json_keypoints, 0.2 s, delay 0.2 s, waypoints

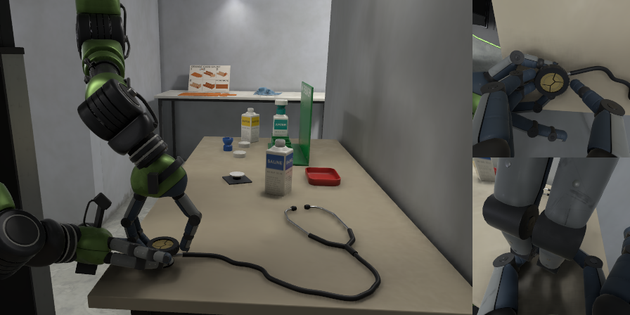R 419 -43 19, 77 59 -25, 64 -71 28, 60, tips 0 -19 146, 12 103 128, -12 12 143. L 418 -43 40, 0 0 -100, 94 34 0, 53, tips 0 39 145, 12 -32 147, -12 -32 147. Base. Camera 764 -541 344, -38 89 -25, 92 39 1
{"right": {"points": [327.1, -114.2, 49.4, 393.4, -14.7, 8.3, 444.6, -71.5, 30.6], "thumb": [0.0, -19.4, 146.2], "index": [11.5, 102.9, 128.3], "middle": [-11.5, 11.8, 142.9]}, "left": {"points": [417.7, -43.0, 159.5, 452.7, -30.1, 39.7, 383.5, -55.1, 39.4], "thumb": [0.0, 38.8, 144.9], "index": [11.5, -31.8, 146.7], "middle": [-11.5, -31.8, 146.7]}, "base": [0.0, 0.0, 0.000]}

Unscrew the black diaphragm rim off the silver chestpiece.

{"right": {"points": [327.9, -114.3, 49.3, 398.1, -19.5, 10.3, 440.3, -65.4, 28.5], "thumb": [0.0, -1.1, 138.8], "index": [11.5, 102.7, 128.5], "middle": [-11.5, -9.1, 132.5]}, "left": {"points": [417.3, -43.1, 160.1, 457.5, -28.8, 40.3, 378.0, -56.2, 39.9], "thumb": [0.0, 41.4, 145.9], "index": [11.5, -40.9, 146.7], "middle": [-11.5, -40.8, 146.7]}, "base": [-0.2, -0.2, 0.000]}
